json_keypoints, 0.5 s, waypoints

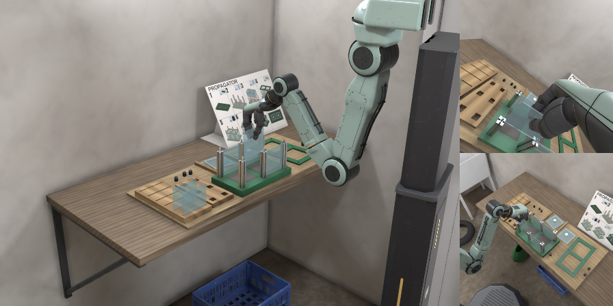R 527 -100 1099, 5 -3 -100, 95 -31 6, 0, tips 19 47 148, 31 64 150, 8 65 150, -13 52 68. Base. Camera -383 1640 1913, 46 -79 -41, -86 -50 0
{"arm": {"points": [521.3, -97.1, 1218.9, 517.8, -97.2, 1098.6, 536.8, -103.4, 1099.7], "thumb": [19.0, 47.4, 148.4], "index": [31.0, 63.7, 150.4], "middle": [7.7, 65.2, 149.5], "ring": [-13.4, 52.2, 67.5]}, "base": [0.0, 0.0, 0.000]}

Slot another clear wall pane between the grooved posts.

{"arm": {"points": [521.2, -97.4, 1205.9, 517.7, -97.5, 1085.6, 536.8, -103.7, 1086.7], "thumb": [21.1, 61.5, 143.6], "index": [29.0, 54.7, 146.4], "middle": [7.6, 59.8, 147.4], "ring": [-13.4, 52.3, 67.6]}}
